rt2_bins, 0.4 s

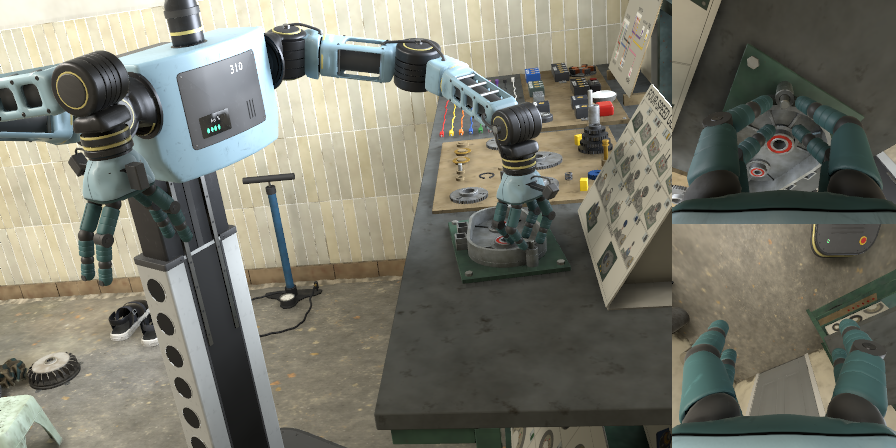R 388 -439 314, 0 0 -100, 0 100 0, 112, tips 19 -66 131, 19 66 131, -19 66 131, -19 -66 131. L 585 242 62, 0 0 -100, -41 -91 0, 22, tips 18 19 131, 19 -20 131, -19 -18 131, -19 17 131. Base. Camera 1197 -951 677, -62 69 -37, 77 61 -16

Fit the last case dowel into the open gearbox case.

0 128 128 128 128 128 128 0 128 128 128 128 128 128 128 128 128 128 128 128 114 142 166 128 128 128 205 128 128 128 128 128 128 128 128 128 128 129 129 128 128 128
